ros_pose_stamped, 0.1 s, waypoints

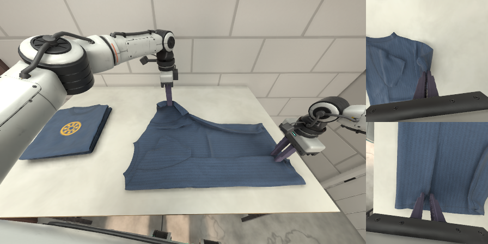R 463 -349 27, -1 0 -100, 99 16 -1, 18. L 626 145 138, 0 0 -100, 98 21 0, 4. Base. Head 8 46. Camera 150 11 503, 69 10 -72, 14 -99 0
right_pose: {position: {x: 0.4627, y: -0.3491, z: 0.0271}, orientation: {x: -0.650, y: -0.760, z: 0.001, w: 0.002}}
right_gripper: {position: 0.0181}
left_pose: {position: {x: 0.6256, y: 0.1449, z: 0.1383}, orientation: {x: -0.628, y: -0.778, z: 0.001, w: 0.001}}
left_gripper: {position: 0.0040}
base: {forward: 0.0000, left: 0.0000, turn_left: 0.000}
head: {pan: 0.141, tilt: 0.799}

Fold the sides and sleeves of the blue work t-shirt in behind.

right_pose: {position: {x: 0.4755, y: -0.3800, z: 0.0258}, orientation: {x: -0.654, y: -0.756, z: 0.003, w: 0.000}}
left_pose: {position: {x: 0.6257, y: 0.1447, z: 0.1386}, orientation: {x: -0.623, y: -0.782, z: 0.000, w: 0.001}}
left_gripper: {position: 0.0000}
base: {forward: 0.0000, left: 0.0000, turn_left: -0.001}
head: {pan: 0.156, tilt: 0.797}
